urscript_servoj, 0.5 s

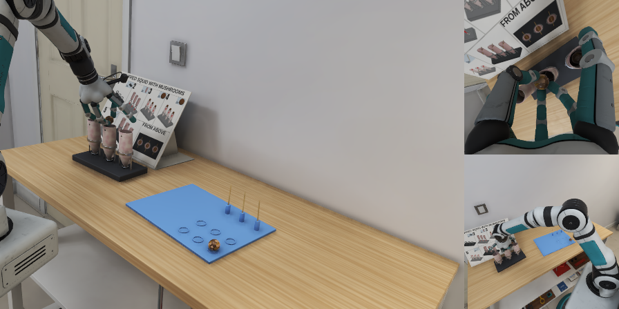R joints -19 26 90 -24 43 -128, 712 145 995, 44 -15 -88, -84 28 -47, 21, tips 0 -19 146, 89 -29 145, 11 15 146, -11 15 146, -97 -32 142. Torso joints 595. Base. Camera -403 -588 1372, 91 24 -34, 30 -95 11
servoj([-0.3231, 0.4508, 1.5791, -0.4222, 0.7575, -2.2337])
rq_move(220)
set_thumb([0.000, -0.019, 0.146])
set_index([0.089, -0.029, 0.145])
set_middle([0.011, 0.015, 0.146])
set_ring([-0.011, 0.015, 0.146])
set_little([-0.097, -0.032, 0.142])
set_torso([0.595])
set_base([0.000, 0.000, 0.0000])

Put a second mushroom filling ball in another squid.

servoj([-0.3197, 0.4506, 1.5829, -0.4220, 0.7521, -2.2348])
rq_move(244)
set_thumb([0.000, -0.012, 0.142])
set_index([0.090, -0.029, 0.145])
set_middle([0.008, 0.009, 0.143])
set_ring([-0.008, 0.010, 0.143])
set_little([-0.096, -0.032, 0.142])
set_base([0.000, 0.000, 0.0001])
